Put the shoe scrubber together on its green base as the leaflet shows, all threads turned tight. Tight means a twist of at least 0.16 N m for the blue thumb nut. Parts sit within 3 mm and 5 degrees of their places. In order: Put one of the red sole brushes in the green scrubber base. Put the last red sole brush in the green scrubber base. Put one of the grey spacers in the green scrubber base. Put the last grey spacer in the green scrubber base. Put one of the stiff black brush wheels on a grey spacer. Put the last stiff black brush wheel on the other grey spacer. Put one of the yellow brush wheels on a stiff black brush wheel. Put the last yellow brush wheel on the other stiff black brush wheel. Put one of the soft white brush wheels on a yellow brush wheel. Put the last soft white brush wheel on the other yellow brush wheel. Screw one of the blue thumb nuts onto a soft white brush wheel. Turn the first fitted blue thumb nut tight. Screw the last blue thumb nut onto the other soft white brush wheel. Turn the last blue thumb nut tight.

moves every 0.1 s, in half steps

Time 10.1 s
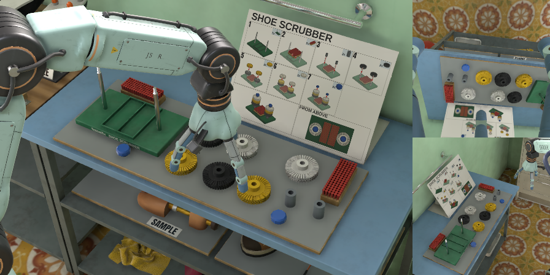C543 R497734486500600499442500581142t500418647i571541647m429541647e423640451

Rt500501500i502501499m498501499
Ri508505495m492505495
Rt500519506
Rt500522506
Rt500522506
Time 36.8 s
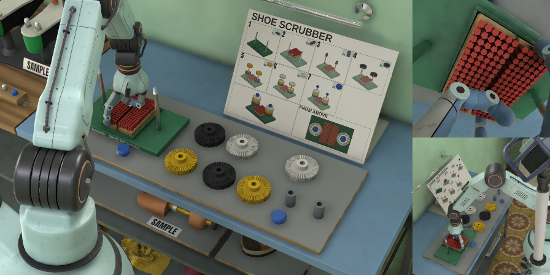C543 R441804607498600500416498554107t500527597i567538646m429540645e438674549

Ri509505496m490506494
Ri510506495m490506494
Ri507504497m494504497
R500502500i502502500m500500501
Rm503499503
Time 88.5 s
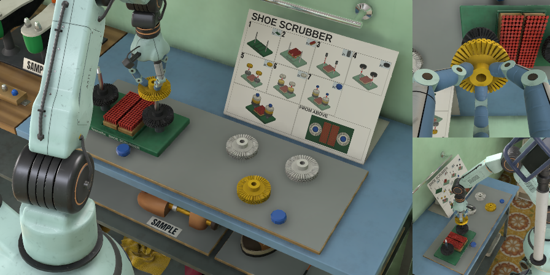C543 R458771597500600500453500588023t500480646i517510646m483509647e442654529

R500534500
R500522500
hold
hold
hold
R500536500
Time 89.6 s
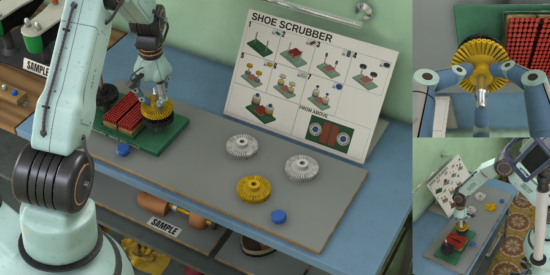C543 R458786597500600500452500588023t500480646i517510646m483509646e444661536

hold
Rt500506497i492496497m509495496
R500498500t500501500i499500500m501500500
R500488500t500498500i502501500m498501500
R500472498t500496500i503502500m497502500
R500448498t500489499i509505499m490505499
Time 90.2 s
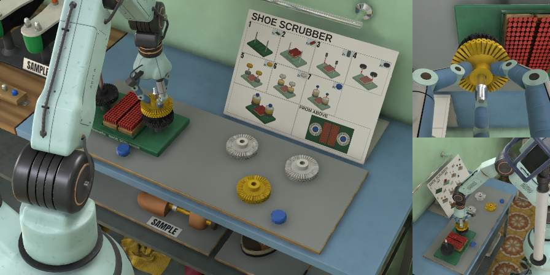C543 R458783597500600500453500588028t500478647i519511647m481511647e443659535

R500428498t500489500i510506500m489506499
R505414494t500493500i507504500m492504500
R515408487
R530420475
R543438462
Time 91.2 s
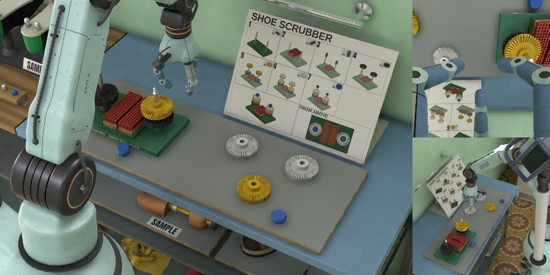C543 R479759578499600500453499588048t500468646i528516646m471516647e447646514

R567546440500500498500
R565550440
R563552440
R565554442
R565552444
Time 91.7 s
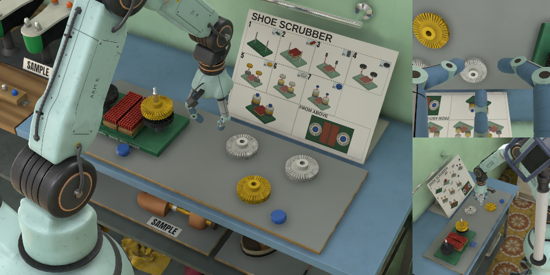C543 R498773561499600501452499588048t500468646i528516646m471516647e456649513

R563552442
R563554442
R561560444
R556564449
R545566460
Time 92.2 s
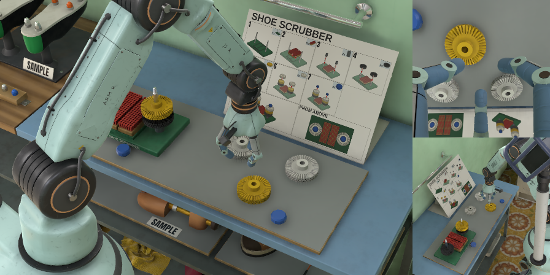C543 R514790546499600500452499588048t500468646i528516646m471516647e471658513

R534566471
R519550484
R507532493
R502514498
hold
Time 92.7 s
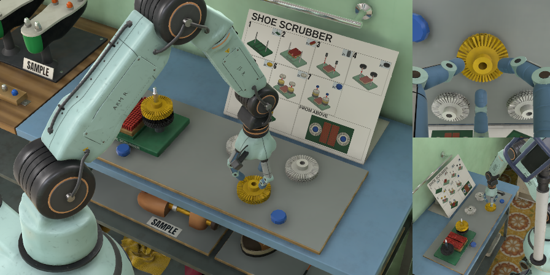C543 R519801542499600500452499588048t500468646i528516646m471516647e478665515

R500500500
hold
R500502500t500504500i496498500m505498500
R498512502
R496524502t500504500i496498500m505498500
R498528502t500504500i496498500m505497500
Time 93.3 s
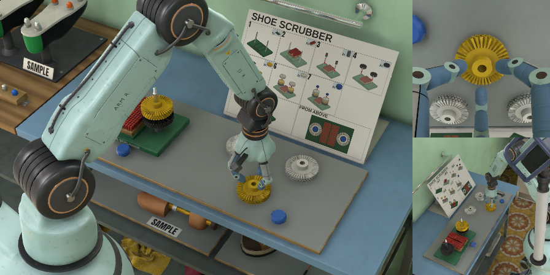C543 R519804542500600500452500588040t500472646i524514646m476514647e479667516

R500526500t500504500i496498500m504497500
R500518500t500504500i496498500m504497500
R500512500t500504500i496497500m505497500
Rt500504500i496497500m505498500
Rt500504500i496497500m505497500
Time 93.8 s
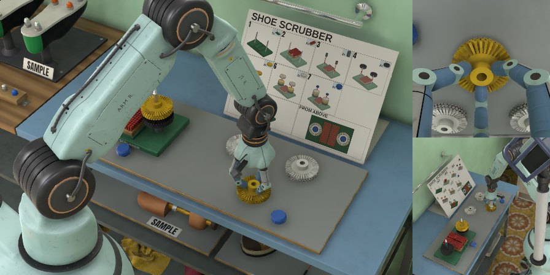C543 R519809542500600500452499588029t500477646i520511646m481511647e481670518

Rt500502500i501500500m505497500
Rt500502499i496498498m504498498
Rt500507497i489494495m510494495
Rt500512494i483491491m515491491
Rt500509496i488493494m511494494
R498488500i489494495
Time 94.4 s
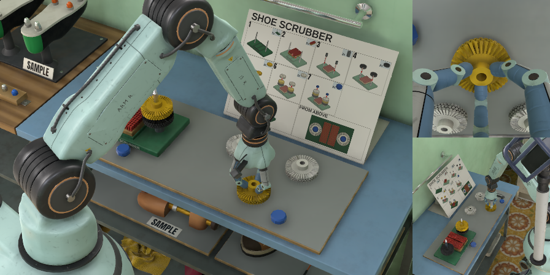C543 R519809542500600500452499588024t500479646i518510646m484509646e481670518

R496472502
R489448507
R479426514
R466418527
R453420538i488493495m512494494
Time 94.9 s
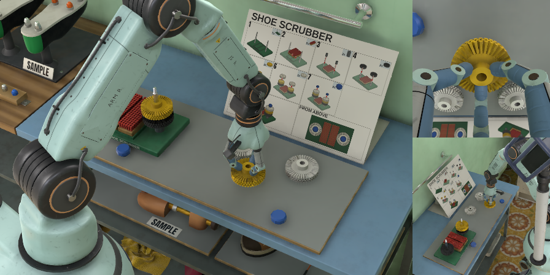C543 R514793545500600500452500588024t500479646i518510646m484509646e472659514

R442426545t500510496i487492494m514493493
R436436550t500511495i485491492m515492492
R433444556t500512495i484491492m516492491
R429450558
R425456559
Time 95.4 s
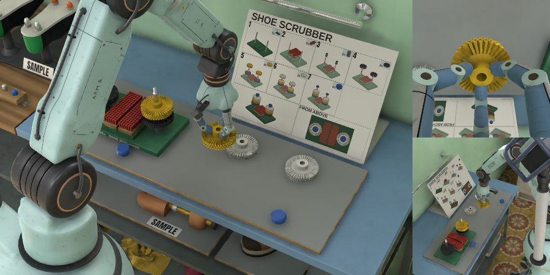C543 R496775560501600500452500588023t500480646i518510646m484509646e456649513

R423462559
R423466561
R423468563
R421470565
R419474565
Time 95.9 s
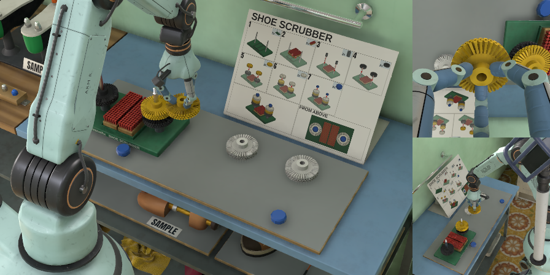C543 R475766577501600500452501588023t500480646i518510646m484509646e446647515

R419476565
R421476563500500502500
R421476563
R421476563
R421476565
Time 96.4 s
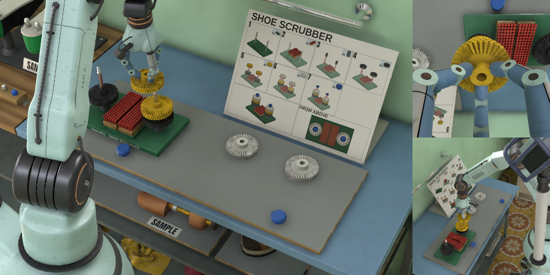C543 R452759595501600500453501588023t500480646i518510646m484509646e438648522

R419478565
R419480565
R419484565
R417494565
R423508561
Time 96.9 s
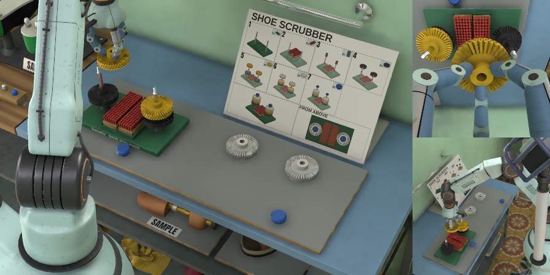C543 R430755613501600500453501588023t500480646i518510646m484509646e430655533

R438526552
R455542538
R474542522
R491530509
R498516500
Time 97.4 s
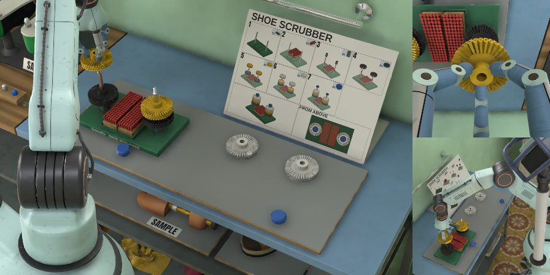C543 R419764622501600500453501588023t500480646i518510646m484509646e425663542

R500504500500500502500
R500500500
hold
hold
R502510500
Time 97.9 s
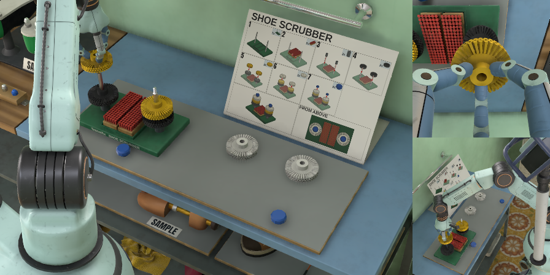C543 R419764621500600500453500588023t500480646i518510646m484509646e425664542

R502522502
R500528502
R500530500
R500534500
R500534500
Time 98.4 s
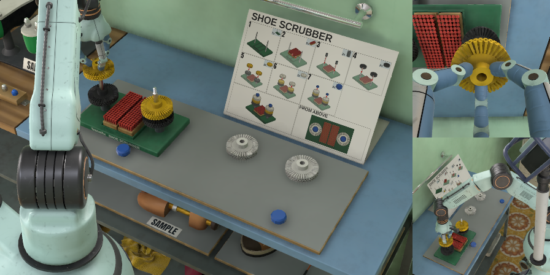C543 R419772622500600500453500588023t500480646i518510646m484509646e425667545

R500522500
hold
hold
R500534500
R500566500
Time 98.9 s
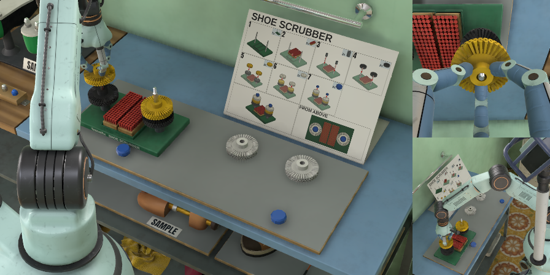C543 R419778622500600500453500588023t500480646i518510646m484509646e425669547

R500558502
R500530502
R500510500m515492492
hold
hold
Rt500506497i492495496m508496496
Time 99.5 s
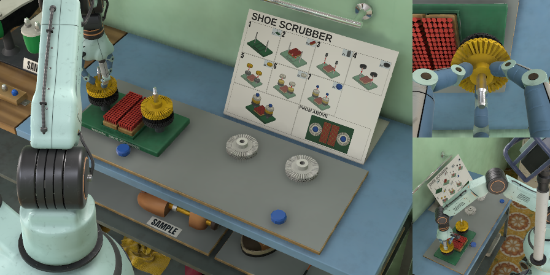C543 R419786622500600500453500588023t500480646i518510646m484509646e425673550

R500498500t500501500i499500500m501500500
R500486500t500498500i502501500m498501500
R500472500t500496500i503502500m497502500
R502446500t500489500i509505500m489506500
R504422498t500488500i509505500m489506500
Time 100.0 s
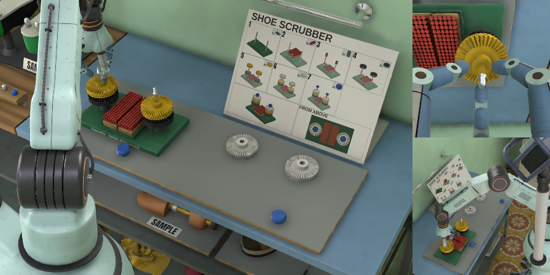C543 R419777622500600500453500588038t500472646i524513647m478513646e425670547

R511408493t500493500i506504500m492505500
R523410488
R544424480
R564442472
R579468465
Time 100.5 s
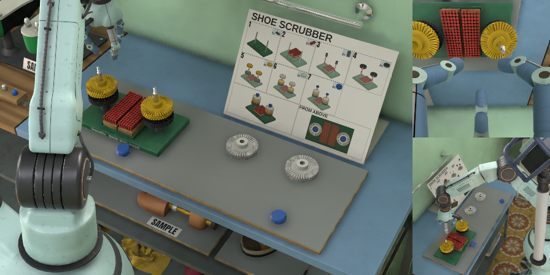C543 R431756617500600500453500588049t500467646i528516647m472516646e429659537

R591492460
R595510460500500498500
R593522460
R593532460
R591538460
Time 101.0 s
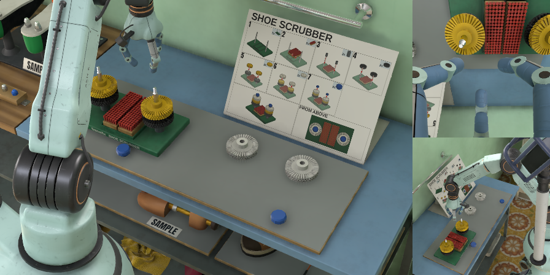C543 R457762605500600500452500588049t500467646i528516647m472516646e440655531

R589542462
R587544462
R587544462
R585544463
R587546462
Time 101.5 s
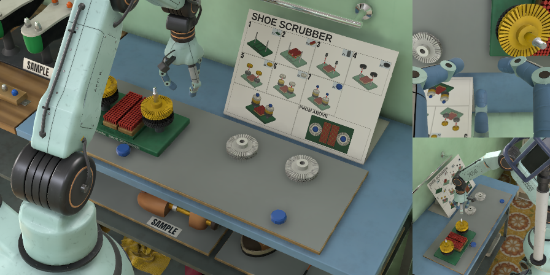C543 R481774595499600500452500588049t500467646i528516647m472516646e451658530

R589548462
R587546464
R585546465
R583552463
R577558465
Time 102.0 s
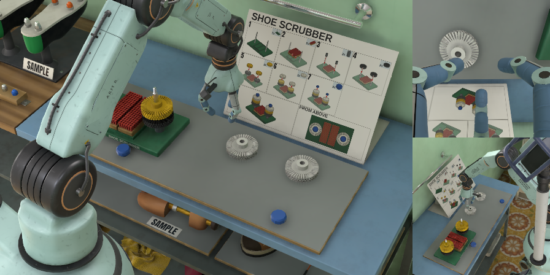C543 R505788584499600500452500588049t500467646i528516647m472516646e464666531

R566564472
R548564480
R527550490
R510532495
R504516498
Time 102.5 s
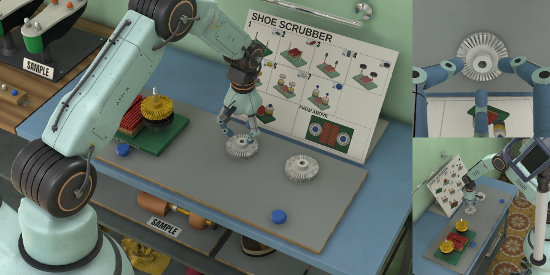C543 R514801580499600500452500588049t500467646i528516647m472516646e473676533

hold
hold
hold
R496512500t500504500i496498500m504498500
R496526500
R498530502t500504500i496498500m504498500
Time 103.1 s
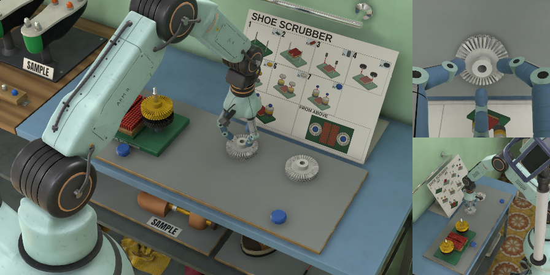C543 R513804580500600500452500588043t500470646i526515647m475515646e474678534

R500526502t500504500i496498500m504497500
R498520500t500504500i496498500m504497500
R500512500t500504500i496497500
Rt500504500i496497500m504498500
Rt500504500i496497500m504498500
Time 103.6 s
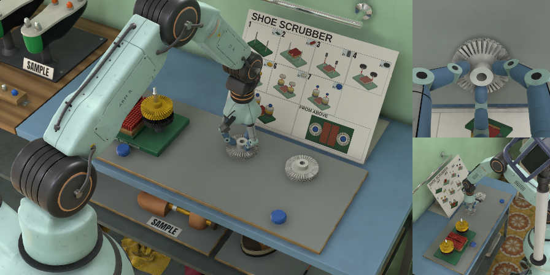C543 R513809581500600500452500588031t500476646i520511647m480512646e475681535

Rt500504500i496498500m504498500
Rt500504500i495498500m504498500
Rt500504501i500500499m499500500
Rt500503498i494497497m506497497
R500500500t500508496i488493494m512493494
R498490500t500511494i482490491m518490491
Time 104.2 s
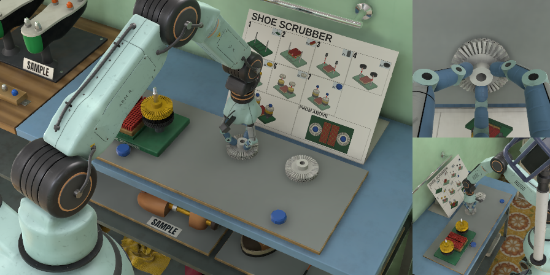C543 R513809580500600500452500588024t500480646i517510646m483510646e475681535

R496474500m516491492
R492450501i485491492
R484430503
R471418509
R457414514
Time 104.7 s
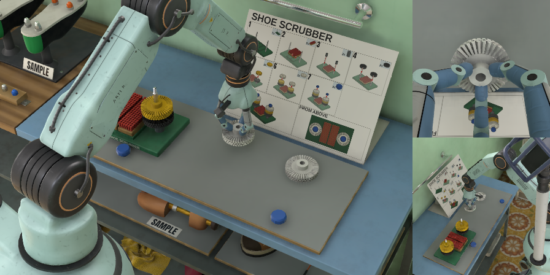C543 R510794581500600500453500588023t500480646i517510646m483510646e469671531

R447416517
R439422517
R431428520
R428436522
R424440523
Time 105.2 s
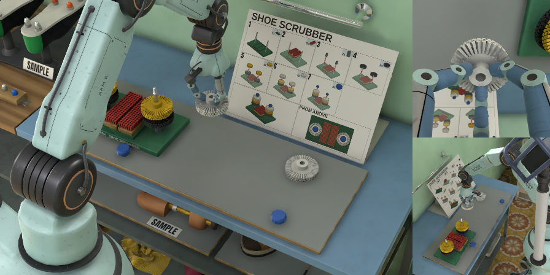C543 R492773587500600500453500588023t500480646i517510646m483510646e456657526

R420444523
R418448525
R416452525
R416462525
R420476525
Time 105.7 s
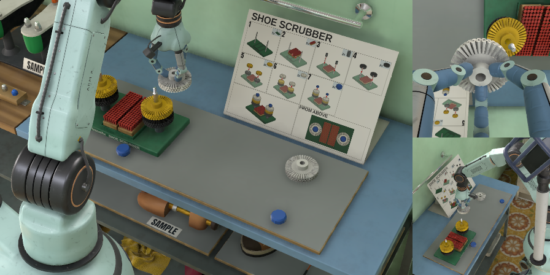C543 R469759594501600500453500588023t500480646i517510646m483510646e444650523

R433502520
R451524516
R475530508
R490526503t500512494i486490492
R498514500
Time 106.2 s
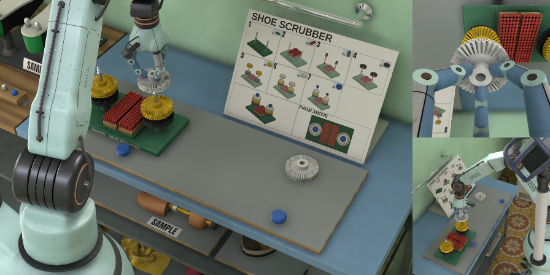C543 R458763597500600500453500588023t500480646i517509646m484510646e441652526

hold
hold
R500512502
R500524504
R500528502t500512495m514491492
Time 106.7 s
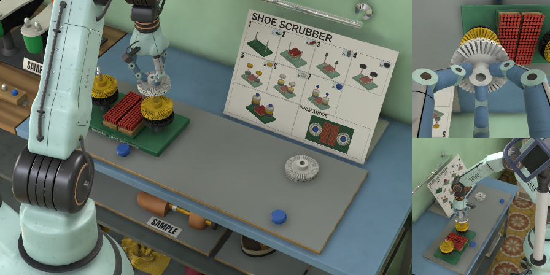C543 R458767598500600500453500588023t500480646i517509646m484510646e441653528

R500526500
R500528500
R500528500
R500528500
R500526500
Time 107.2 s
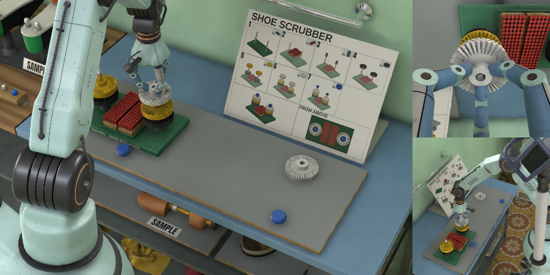C543 R458774598500600500452500588023t500480646i517509646m484509646e442656531

R500522500
R500518502
R500510500
hold
hold
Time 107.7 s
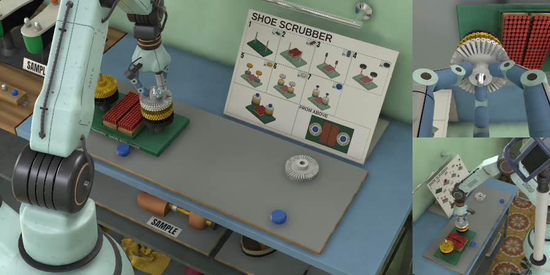C543 R458778598500600500452500588023t500480646i517509646m484509646e443658533

R500502500
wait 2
R500500500t500506498i493495497m507495497
R500498500t500501500i499500500m501500500
R500488500t500498500i502501500m498501500
R504474498t500496500i503502500m497502500
R512450495t500489500i510506500m490506500
R523434490t500489500i510506500m490506500
